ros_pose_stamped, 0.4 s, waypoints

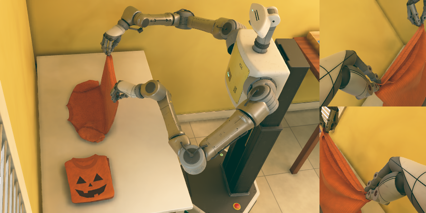R 700 -321 1045, 29 24 -93, 71 59 38, 0, tips 17 44 135, 26 54 136, 9 55 136, -11 51 132. L 673 5 1045, 33 -19 -92, -80 47 -38, 0, tips 18 -47 133, 28 -57 137, 3 -51 135, -12 -50 131. Base. Camera 811 1280 2365, -18 -66 -72, -98 14 12
right_pose: {position: {x: 0.6997, y: -0.3214, z: 1.0447}, orientation: {x: 0.417, y: 0.888, z: 0.174, w: 0.084}}
right_gripper: {position: 0.0000}
right_thumb: {thumb_x: 0.0173, thumb_y: 0.0435, thumb_z: 0.1351}
right_index: {index_x: 0.0262, index_y: 0.0540, index_z: 0.1356}
right_middle: {middle_x: 0.0090, middle_y: 0.0552, middle_z: 0.1362}
right_ring: {ring_x: -0.0113, ring_y: 0.0513, ring_z: 0.1317}
left_pose: {position: {x: 0.6726, y: 0.0048, z: 1.0452}, orientation: {x: -0.488, y: 0.851, z: -0.169, w: 0.099}}
left_gripper: {position: 0.0000}
left_thumb: {thumb_x: 0.0181, thumb_y: -0.0471, thumb_z: 0.1333}
left_index: {index_x: 0.0277, index_y: -0.0568, index_z: 0.1365}
left_middle: {middle_x: 0.0032, middle_y: -0.0509, middle_z: 0.1347}
left_ring: {ring_x: -0.0115, ring_y: -0.0504, ring_z: 0.1312}
base: {forward: 0.0000, left: 0.0000, turn_left: 0.000}

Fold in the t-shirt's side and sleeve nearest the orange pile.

right_pose: {position: {x: 0.6564, y: -0.3249, z: 1.0037}, orientation: {x: 0.399, y: 0.901, z: 0.157, w: 0.070}}
right_gripper: {position: 0.0003}
right_thumb: {thumb_x: 0.0227, thumb_y: 0.0835, thumb_z: 0.1135}
right_index: {index_x: 0.0193, index_y: 0.0337, index_z: 0.1257}
right_middle: {middle_x: 0.0052, middle_y: 0.0411, middle_z: 0.1289}
right_ring: {ring_x: -0.0113, ring_y: 0.0521, ring_z: 0.1317}
left_pose: {position: {x: 0.6285, y: 0.0017, z: 1.0031}, orientation: {x: -0.470, y: 0.866, z: -0.151, w: 0.082}}
left_thumb: {thumb_x: 0.0218, thumb_y: -0.0809, thumb_z: 0.1139}
left_index: {index_x: 0.0184, index_y: -0.0317, index_z: 0.1243}
left_middle: {middle_x: 0.0055, middle_y: -0.0407, middle_z: 0.1282}
left_ring: {ring_x: -0.0115, ring_y: -0.0520, ring_z: 0.1315}
base: {forward: -0.0003, left: 0.0000, turn_left: 0.000}
